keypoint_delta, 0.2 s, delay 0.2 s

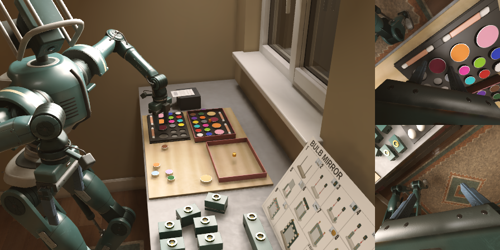R -294 559 681, 0 100 0, -21 0 -98, 110. L -146 830 1549, 0 100 0, 62 0 78, 52. Base. Camera 878, -2 48 88, 100 3 0

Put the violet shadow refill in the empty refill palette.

R500500500 L549482536493499496490499526 B500500500
